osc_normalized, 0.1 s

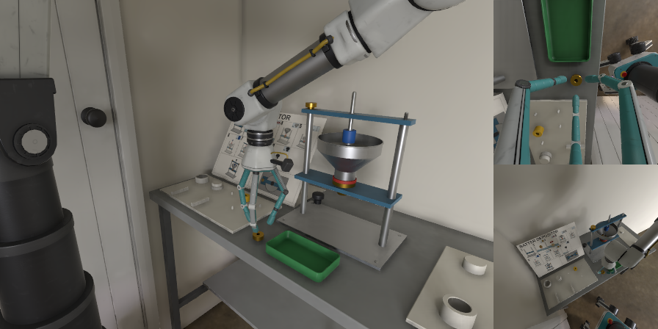R 358 -264 43, 0 0 -100, -59 81 0, 44, tips 0 -28 200, 25 14 200, -25 14 199. Base. Camera -224 -468 402, 88 36 -32, 38 -93 0

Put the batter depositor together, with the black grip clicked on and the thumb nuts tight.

[-0.002, -0.003, -0.042, 0.000, 0.000, 0.000, 0.49, 0.000, 0.000, 0.000, 0.000, 0.000, 0.000, 0.000, 0.000, 0.000, 0.000, 0.000, 0.000]
